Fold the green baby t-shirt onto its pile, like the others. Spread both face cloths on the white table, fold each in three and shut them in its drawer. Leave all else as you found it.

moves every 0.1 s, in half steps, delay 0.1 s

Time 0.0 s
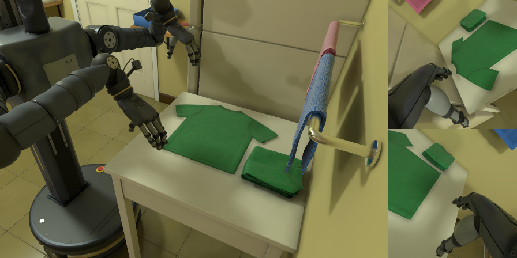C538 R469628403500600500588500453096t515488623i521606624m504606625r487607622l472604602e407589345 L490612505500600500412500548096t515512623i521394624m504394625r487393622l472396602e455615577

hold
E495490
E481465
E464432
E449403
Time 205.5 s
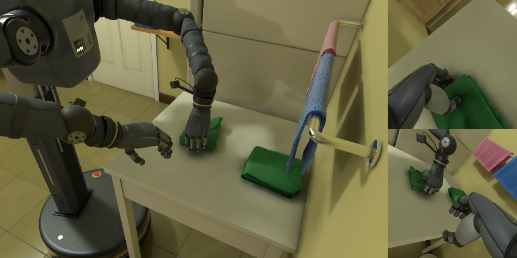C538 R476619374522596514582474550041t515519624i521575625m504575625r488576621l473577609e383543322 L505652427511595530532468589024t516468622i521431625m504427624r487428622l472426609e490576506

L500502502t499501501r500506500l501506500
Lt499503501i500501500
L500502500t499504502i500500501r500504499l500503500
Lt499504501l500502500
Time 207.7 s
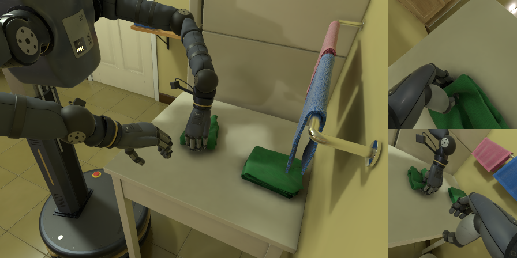C538 R476619374522596514582474550041t515519624i521575625m504575625r488576621l473577609e383543322 L505652427511595530532468589011t516463621i521438624m504434624r487436622l472434609e490577507

Lt500499500i500502500
Lt500501501i500501501m500501501r500503500l500502500
Lt500502501i500500501
Lt500499500i500501500l500501500
L502504502t500499500m500501500r500502500l500502500
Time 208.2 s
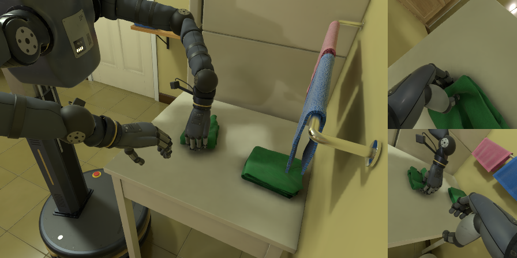C538 R476619373522596514582474550041t515519624i521575625m504575625r488576621l473577609e383543322 L505653427511595530532468589012t516465623i521439624m504436625r487439622l472438609e490577507

Lt500494499i500503499m500502500
L501504504t501489496i499506498m500504499
Lt501488496i499507498
Lt501488496i499507498m500504499r500502500l500501500
L502504502
hold
L499506504t500489496i500507498
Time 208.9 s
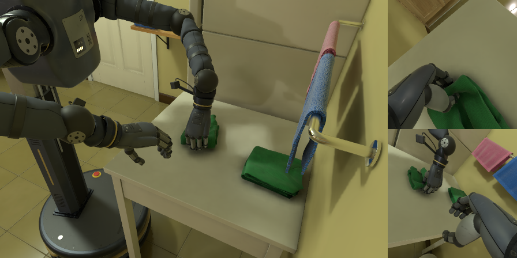C538 R476619373522596514582474550041t515519624i521575625m504575625r488576621l473577609e383543322 L505653427511595530532468589008t516462622i520440624m504438624r487441622l472440609e490577507

Ll500501500
hold
Lm500503499
hold
Lt501488496i500507498
hold
L501504504m501504499r500502499
hold
Li500508498
Ll500501500
hold
Lt500487496m500504499
hold
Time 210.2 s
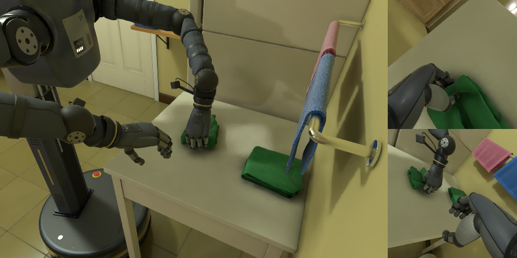C538 R476619373522596514582474550041t515519624i521575625m504575625r488576621l473577609e383543322 L505653428511595530532468589007t516462623i521440625m504439625r487443622l472442609e490577507

Lr501502500
Li499509497l500501500
Lm500505498
L500500502
L500492500502500500500
L502482498504500499500t501486495
L503476496504502499500m500504499
